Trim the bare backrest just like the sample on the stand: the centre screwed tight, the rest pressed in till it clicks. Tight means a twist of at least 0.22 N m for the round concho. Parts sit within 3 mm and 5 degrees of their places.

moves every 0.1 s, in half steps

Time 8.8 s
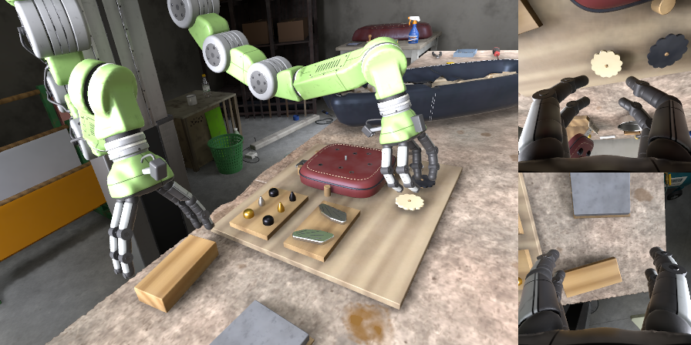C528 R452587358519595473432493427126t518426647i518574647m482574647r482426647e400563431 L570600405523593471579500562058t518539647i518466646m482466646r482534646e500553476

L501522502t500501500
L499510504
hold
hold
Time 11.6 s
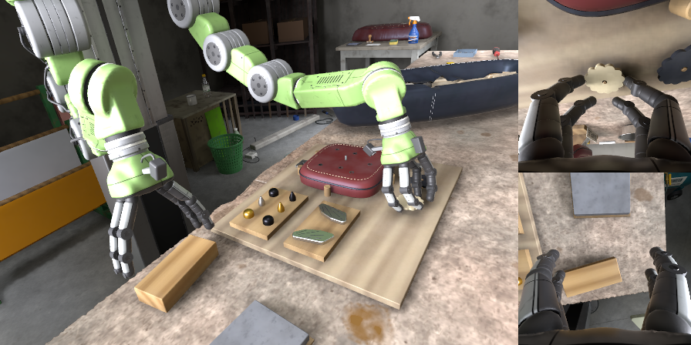C528 R452587358519595473432493427126t518426647i518574647m482574647r482426647e400563431 L571610405523593470579500562055t518535647i518464647m482480647r482520647e500555476

Lm500506500r500494500
Lm500506500r500494500
Lm500506500r500494500
Lm500506500r500494500
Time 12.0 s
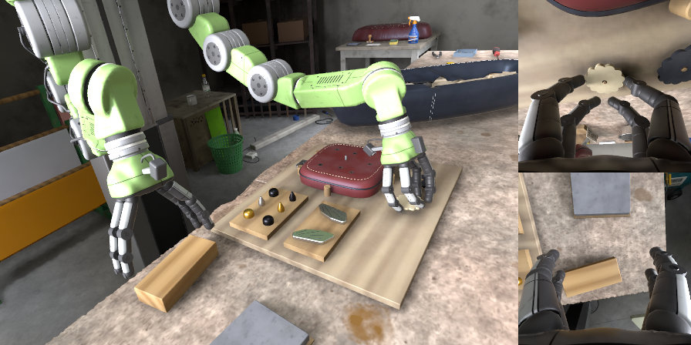C528 R452587358519595473432493427126t518426647i518574647m482574647r482426647e400563431 L571610405523593470579500562054t518535647i518464647m482488647r482512647e500555476

Lm500506500r500494500
Lm500506500r500494500
Lt500497499i500504499m500503498r500497498
Lt500493499i500510498m500508496r500492496
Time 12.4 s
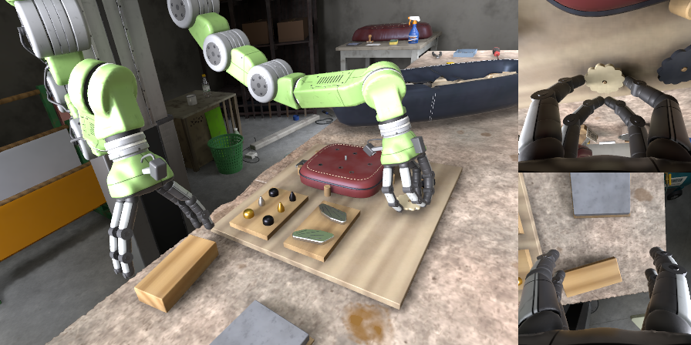C528 R452587358519595473432493427126t518426647i518574647m482574647r482426647e400563431 L571611405523593470579500562054t518534647i518465647m482493647r482507647e500555476

Lt500489498i500516497m500512494r500488494
Lt500488498i500516497m500513494r500487494
Lm500513494r500487494
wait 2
L498488501
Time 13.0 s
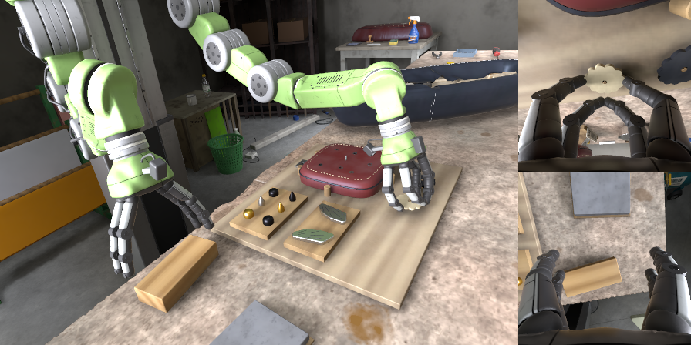C528 R452587358519595473432493427126t518426647i518574647m482574647r482426647e400563431 L571610405523593471579500562050t518532647i518466646m482494646r482506646e500555476

L498476501
L499462502
L497450505
L493442512
